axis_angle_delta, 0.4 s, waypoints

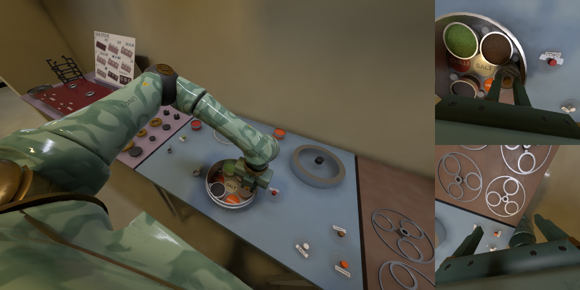R 339 -401 178, -1 0 -100, -82 -58 1, 110. L 401 71 59, 0 1 -100, 0 -100 -1, 24. Base. Camera 128 40 554, 59 34 -73, 50 -87 0

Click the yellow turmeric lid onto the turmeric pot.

right position: 0.0 0.0 0.1
left position: 0.5 1.5 2.8; rotation: -0.98 -0.12 -0.18 0.7; gripper: 3.2
base: 0.0 0.0 0.0
